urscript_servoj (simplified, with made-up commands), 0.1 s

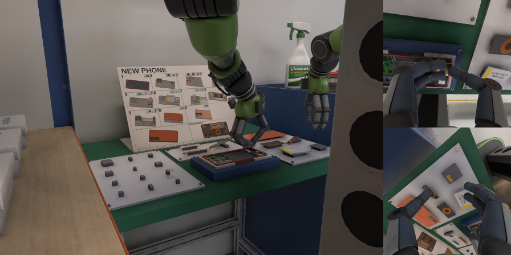R joints 13 -32 109 -17 -40 -153, 298 -292 87, 0 0 -100, -87 50 0, 65, tips 0 -42 146, 12 40 147, -12 40 147. L joints -40 -7 81 43 -50 110, 322 -69 36, 0 -7 -100, 2 -100 7, 2, tips 0 10 129, 12 -9 130, -12 -9 130. Torso joints 824. Base. Camera -282 428 271, 87 -44 -23, -46 -89 -2
right: servoj([0.2231, -0.5572, 1.9068, -0.3018, -0.6945, -2.6726])
right: rq_move(124)
right: set_thumb([0.000, -0.042, 0.146])
right: set_index([0.012, 0.040, 0.147])
right: set_middle([-0.012, 0.040, 0.147])
left: servoj([-0.7050, -0.1141, 1.4105, 0.7426, -0.8779, 1.9253])
left: rq_move(250)
left: set_thumb([0.000, 0.010, 0.129])
left: set_index([0.012, -0.009, 0.130])
left: set_middle([-0.012, -0.009, 0.130])
set_torso([0.824])
set_base([0.000, 0.000, 0.0000])

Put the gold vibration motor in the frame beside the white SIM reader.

right: rq_move(123)
right: set_middle([-0.012, 0.040, 0.146])
left: servoj([-0.6995, -0.1106, 1.3934, 0.7518, -0.8715, 1.9080])
left: rq_move(254)
left: set_thumb([0.000, 0.009, 0.128])
left: set_middle([-0.012, -0.007, 0.130])
set_base([0.000, 0.000, 0.0001])
